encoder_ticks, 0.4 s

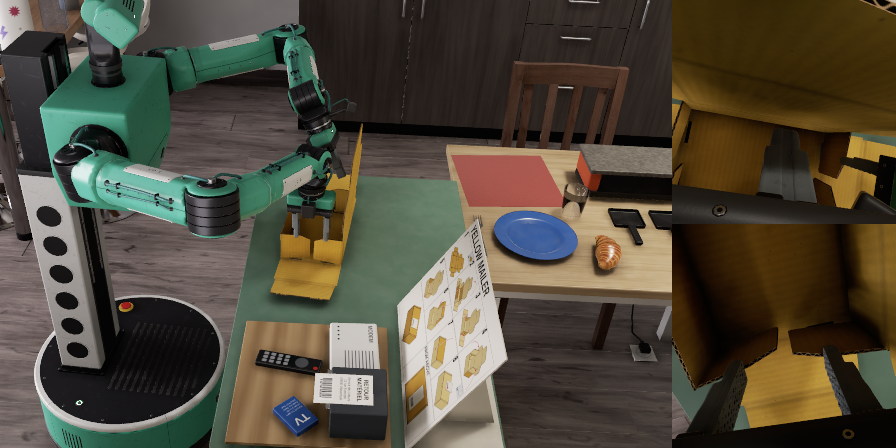R joints 103 33 -107 104 98 -77 -16, 563 -117 87, 2 1 -100, 100 -9 2, 63. L joints 98 28 -89 106 73 -74 83, 619 14 189, 46 -22 -86, -4 -97 23, 0. Torso joints 538. Base. Camera 731 -1631 1208, -6 81 -58, 99 10 4
3222,2419,827,3232,3161,1175,1865,63,3166,2364,1031,3257,2879,1205,2989,0,538,0,0,2048

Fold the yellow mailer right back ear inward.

3207,2415,817,3225,3154,1183,1863,65,3149,2335,1025,3159,2810,1269,2959,0,539,0,0,2048
